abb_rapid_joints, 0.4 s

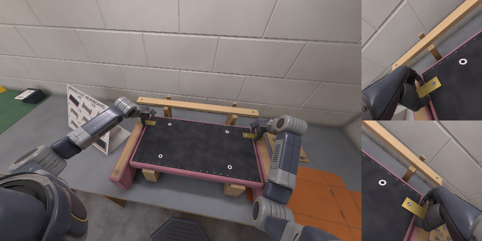R joints 19 30 -4 84 12 -79 -14, 579 -300 167, -1 1 -100, 100 2 -1, 23, tips 15 20 125, 15 74 126, 7 43 68, -10 42 59, -22 41 54. L joints 57 62 -86 85 42 -59 32, 584 286 163, 0 2 -100, -100 -1 0, 22, tips 15 -22 124, 16 -72 125, 6 -44 68, -10 -41 60, -22 -40 54. Torso joints 700. Base. Camera 112 13 740, 66 10 -75, 16 -99 0
T_ROB_R: MoveAbsJ [18.7,30.4,-4.1,84.4,11.9,-79.1,-13.7], vmax, fine, tool0;
T_ROB_R: g_MoveTo 22.9;
T_ROB_R: Set_thumb [15.2,20.4,124.5];
T_ROB_R: Set_index [14.6,73.7,125.8];
T_ROB_R: Set_middle [6.6,43.1,68.4];
T_ROB_R: Set_ring [-9.8,41.9,59.3];
T_ROB_R: Set_little [-22.1,40.7,53.5];
T_ROB_L: MoveAbsJ [57.1,62.0,-86.3,84.6,41.8,-58.8,32.3], vmax, fine, tool0;
T_ROB_L: g_MoveTo 21.6;
T_ROB_L: Set_thumb [15.4,-21.6,124.1];
T_ROB_L: Set_index [15.7,-72.4,125.4];
T_ROB_L: Set_middle [6.4,-44.2,67.8];
T_ROB_L: Set_ring [-9.8,-41.4,59.6];
T_ROB_L: Set_little [-21.9,-40.4,54.3];
Set_torso [700.3];
Set_base [0.0,0.0,0.0];

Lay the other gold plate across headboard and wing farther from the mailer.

T_ROB_R: MoveAbsJ [18.7,31.8,-4.0,85.3,11.9,-81.4,-13.3], vmax, fine, tool0;
T_ROB_R: g_MoveTo 23.3;
T_ROB_R: Set_thumb [15.4,20.3,124.5];
T_ROB_R: Set_index [14.6,73.3,125.8];
T_ROB_R: Set_middle [6.6,43.2,73.4];
T_ROB_R: Set_ring [-9.7,41.7,63.8];
T_ROB_R: Set_little [-21.7,40.2,57.6];
T_ROB_L: MoveAbsJ [57.2,63.5,-85.0,86.0,43.1,-60.9,32.2], vmax, fine, tool0;
T_ROB_L: g_MoveTo 22.6;
T_ROB_L: Set_thumb [15.5,-21.5,124.1];
T_ROB_L: Set_index [14.7,-73.4,125.4];
T_ROB_L: Set_middle [6.3,-43.1,71.7];
T_ROB_L: Set_ring [-9.8,-41.0,62.9];
T_ROB_L: Set_little [-21.9,-40.4,56.0];
Set_base [-0.1,0.0,0.0];
